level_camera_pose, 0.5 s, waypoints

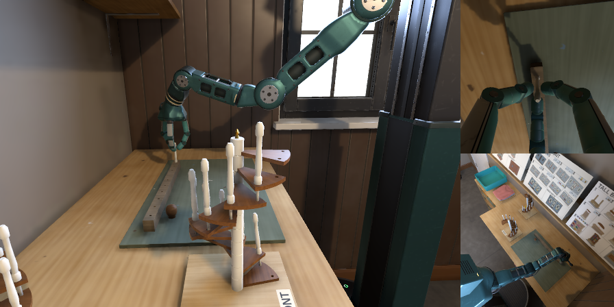R -197 240 906, 0 100 0, 84 0 -54, 13, tips 0 -15 153, 13 7 153, -13 8 152. Base. Camera 337, 0 28 96, 100 1 0
R451560477500600500584500446013t500500500i500500500m500500500 B500500500

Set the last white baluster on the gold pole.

R451560477500600500584500446000t500509500i492495499m506496500
